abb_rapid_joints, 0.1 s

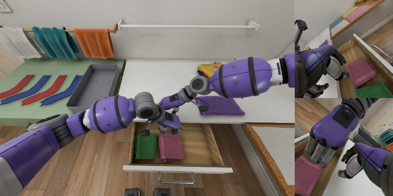R joints 117 41 -134 102 -45 23 110, 418 -101 869, 0 1 -100, 1 100 1, 32, tips 15 23 124, 21 70 126, 4 70 125, -12 71 121. L joints 64 22 -74 111 57 -64 -13, 326 -97 869, 0 0 -100, 0 100 0, 33, tips 15 -23 125, 21 -71 125, 4 -71 125, -13 -71 121. Torso joints 474. Base. Head 0 52. Camera 141 0 1357, 62 0 -78, 0 -100 0
T_ROB_R: MoveAbsJ [117.2,41.3,-134.5,102.1,-45.0,23.4,109.8], vmax, fine, tool0;
T_ROB_R: g_MoveTo 32.0;
T_ROB_R: Set_thumb [15.2,23.3,124.3];
T_ROB_R: Set_index [21.0,70.1,125.6];
T_ROB_R: Set_middle [4.3,70.5,125.3];
T_ROB_R: Set_ring [-12.3,70.7,121.2];
T_ROB_L: MoveAbsJ [64.4,22.3,-73.7,110.8,56.8,-63.7,-12.7], vmax, fine, tool0;
T_ROB_L: g_MoveTo 32.6;
T_ROB_L: Set_thumb [15.2,-23.0,124.6];
T_ROB_L: Set_index [21.4,-70.5,125.2];
T_ROB_L: Set_middle [4.0,-70.7,125.5];
T_ROB_L: Set_ring [-12.7,-70.5,121.4];
Set_torso [474.1];
Set_base [0.0,0.0,0.0];
Set_head [0.0,51.7];

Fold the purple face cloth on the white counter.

T_ROB_R: MoveAbsJ [115.2,42.2,-130.3,95.8,-42.6,29.8,105.7], vmax, fine, tool0;
T_ROB_R: g_MoveTo 32.1;
T_ROB_R: Set_thumb [15.3,23.2,124.6];
T_ROB_R: Set_index [20.9,70.6,125.4];
T_ROB_R: Set_middle [4.3,70.7,124.9];
T_ROB_R: Set_ring [-12.3,70.8,121.2];
T_ROB_L: MoveAbsJ [67.1,18.9,-72.8,104.6,59.8,-63.6,-15.6], vmax, fine, tool0;
T_ROB_L: Set_thumb [15.1,-23.2,124.6];
T_ROB_L: Set_index [21.4,-70.4,125.2];
T_ROB_L: Set_middle [4.1,-70.8,125.1];
T_ROB_L: Set_ring [-12.5,-70.7,121.3];
Set_base [-0.1,0.0,0.0];
Set_head [0.0,51.8];
